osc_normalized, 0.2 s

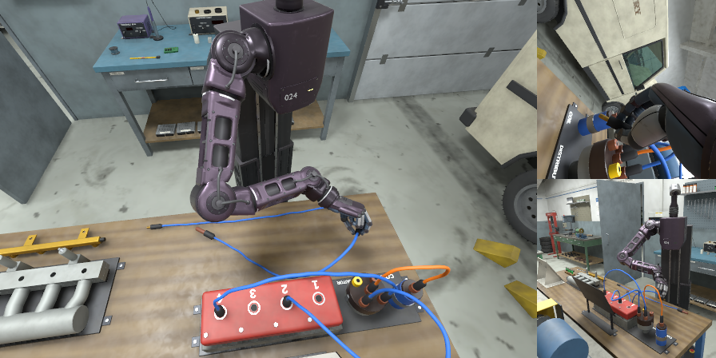R 430 10 186, 62 -1 -78, 54 72 42, 9, tips 11 28 104, 20 49 105, 5 50 104, -8 36 47, -18 35 43. Base. Camera 586 -362 803, -55 31 -77, 49 87 -1

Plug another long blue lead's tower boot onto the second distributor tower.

[0.001, 0.003, -0.001, 0.000, 0.000, 0.000, 1.00, 0.000, 0.000, 0.000, 0.001, 0.007, 0.004, 0.000, 0.000, 0.000, 0.000, 0.000, 0.000, 0.000, 0.000, 0.000, 0.024, -0.138, -0.013]
